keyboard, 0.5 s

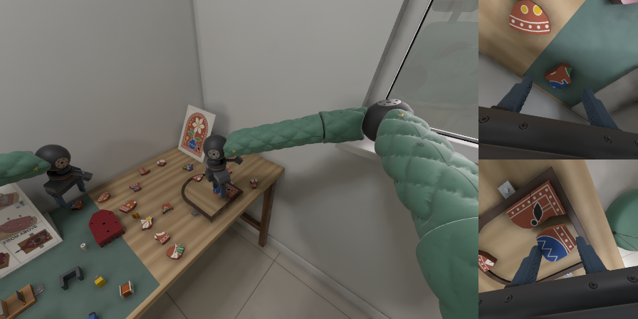R -79 588 559, 0 100 0, 55 0 -84, 55. L -658 604 534, -20 98 4, -18 0 -98, 77. Base. Camera 1422, 0 61 79, 100 0 0

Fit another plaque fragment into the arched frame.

R> d6 f21 s1 e3 x10 L> a1 f1 w1
